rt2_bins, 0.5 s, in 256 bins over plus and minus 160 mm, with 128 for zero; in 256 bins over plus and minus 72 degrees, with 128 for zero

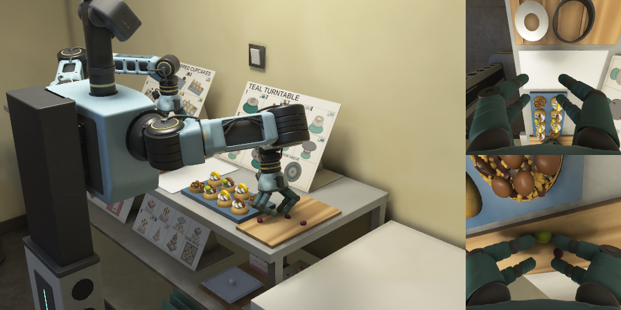R 459 -194 12, -7 -28 -96, 97 -25 0, 20, tips 19 -18 110, 19 18 110, -19 19 109, -19 -19 109. L 412 254 166, 0 0 -100, 100 -1 0, 43, tips 19 30 131, 19 -30 131, -19 -30 131, -19 29 131. Base. Camera -552 -1180 774, 60 70 -37, 76 -65 -1

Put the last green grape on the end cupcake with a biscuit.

0 128 128 127 128 128 128 220 128 131 127 128 124 128 128 124 128 128 132 128 128 128 128 128 128 128 156 128 128 128 128 128 128 128 128 128 128 128 128 128 128 128
